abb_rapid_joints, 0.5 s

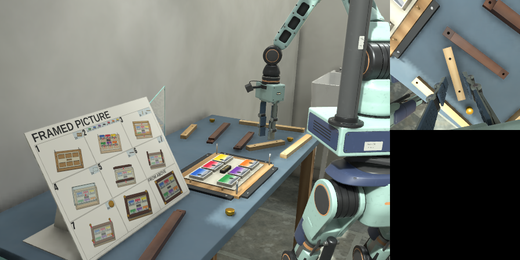R joints -2 37 35 126 -42 29 -42, 351 208 58, -1 1 -100, 93 36 -1, 41. Torso joints 384. Base. Camera -1103 680 516, 95 -13 -29, -13 -99 2
MoveAbsJ [-2.2,37.0,34.7,125.8,-41.9,29.3,-42.1], vmax, fine, tool0;
g_MoveTo 40.5;
Set_torso [384.4];
Set_base [0.0,0.0,0.0];

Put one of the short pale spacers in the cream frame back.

MoveAbsJ [-6.1,39.5,30.2,125.9,-45.8,25.6,-38.3], vmax, fine, tool0;
